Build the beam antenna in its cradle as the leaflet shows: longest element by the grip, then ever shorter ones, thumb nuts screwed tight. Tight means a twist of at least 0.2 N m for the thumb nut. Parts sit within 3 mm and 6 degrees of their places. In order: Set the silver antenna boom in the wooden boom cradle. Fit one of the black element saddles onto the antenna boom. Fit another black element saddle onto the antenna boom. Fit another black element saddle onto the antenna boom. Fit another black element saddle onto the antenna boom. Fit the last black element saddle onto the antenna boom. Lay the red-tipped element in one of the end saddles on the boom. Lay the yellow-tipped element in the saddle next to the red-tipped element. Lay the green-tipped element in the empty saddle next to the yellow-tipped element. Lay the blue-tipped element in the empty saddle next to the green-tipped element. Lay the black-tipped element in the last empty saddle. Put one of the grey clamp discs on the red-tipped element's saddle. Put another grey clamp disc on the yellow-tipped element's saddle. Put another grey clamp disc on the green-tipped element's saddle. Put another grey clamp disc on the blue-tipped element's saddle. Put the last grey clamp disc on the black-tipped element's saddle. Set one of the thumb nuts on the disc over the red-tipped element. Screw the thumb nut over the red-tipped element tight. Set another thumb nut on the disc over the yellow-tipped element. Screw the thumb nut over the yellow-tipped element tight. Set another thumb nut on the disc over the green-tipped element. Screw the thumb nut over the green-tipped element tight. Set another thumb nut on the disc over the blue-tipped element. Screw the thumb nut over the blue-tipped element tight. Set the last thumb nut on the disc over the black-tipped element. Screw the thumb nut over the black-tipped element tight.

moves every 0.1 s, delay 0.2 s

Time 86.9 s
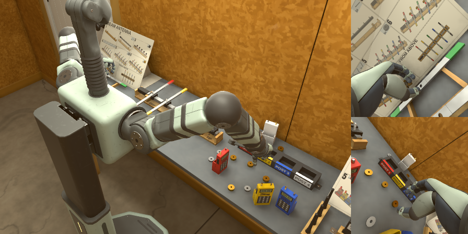C540 R575723451499600500567500574033t513517604i520562605m505562605r492534555e528620400 L400746643499600499432499427020t513477604i520445605m505444605r492466555e380654571

L499510499
L500504498
Lt500499500i500502500m500502500
L500499499t500496500i500505500m500505500
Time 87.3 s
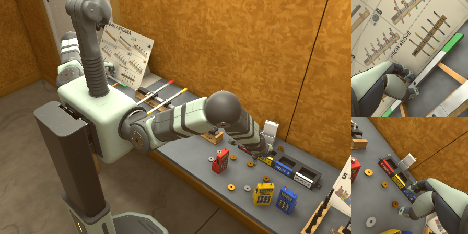C540 R575723451500600500567500574033t513517604i520562605m505562605r492534555e528620400 L400750643500600499432499427020t513477604i520445605m505444605r492466555e380659572

L500500499
Lm500504500
Lt500501500i500501500m500501500
Lt500492497i499505498m500504498r500500499
